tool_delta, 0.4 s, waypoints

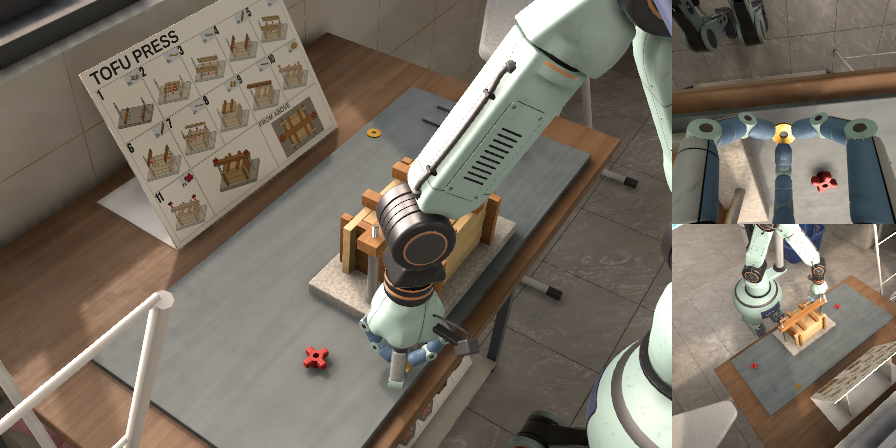R 92 816 613, 0 100 0, -95 0 -31, 19, tips 0 -18 132, 15 8 133, -15 8 133. Base. Camera 848, 1 68 74, 100 -1 0

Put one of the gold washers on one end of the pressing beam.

R480501362500500526485t500503499i495497497m505497497 B500500500
